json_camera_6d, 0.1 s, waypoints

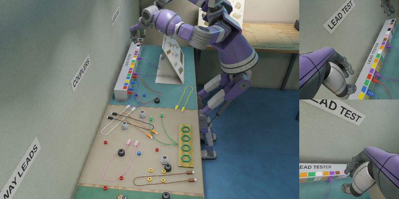R -1 -493 1697, 0 79 61, -74 -41 53, 23, tips 15 28 124, 24 65 125, 6 66 125, -10 40 66. L -64 -335 1488, 0 79 61, 75 41 -53, 23, tips 14 -28 124, 24 -66 125, 6 -66 125, -10 -40 66. Base. Camera 966, -1 -80 -60
{"right": {"position": [-0.001, -0.493, 1.697], "rotation": [-0.668, 0.453, -0.590, -0.744, -0.408, 0.529], "gripper": 0.023, "thumb": [0.015, 0.028, 0.124], "index": [0.024, 0.065, 0.125], "middle": [0.006, 0.066, 0.125], "ring": [-0.010, 0.040, 0.066]}, "left": {"position": [-0.064, -0.335, 1.488], "rotation": [0.667, -0.455, 0.590, 0.745, 0.410, -0.526], "gripper": 0.023, "thumb": [0.014, -0.028, 0.124], "index": [0.024, -0.066, 0.125], "middle": [0.006, -0.066, 0.125], "ring": [-0.010, -0.040, 0.066]}, "base": [0.000, 0.000, 0.000]}

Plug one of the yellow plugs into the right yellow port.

{"right": {"position": [-0.001, -0.493, 1.697], "rotation": [-0.668, 0.452, -0.591, -0.744, -0.409, 0.529], "gripper": 0.022, "thumb": [0.015, 0.027, 0.124], "index": [0.024, 0.065, 0.125], "middle": [0.007, 0.066, 0.125], "ring": [-0.010, 0.040, 0.066]}, "left": {"position": [-0.064, -0.334, 1.488], "rotation": [0.657, -0.461, 0.597, 0.754, 0.403, -0.518], "gripper": 0.023, "thumb": [0.015, -0.027, 0.124], "index": [0.024, -0.066, 0.125], "middle": [0.006, -0.066, 0.125], "ring": [-0.010, -0.040, 0.066]}, "base": [-0.023, 0.046, 0.104]}
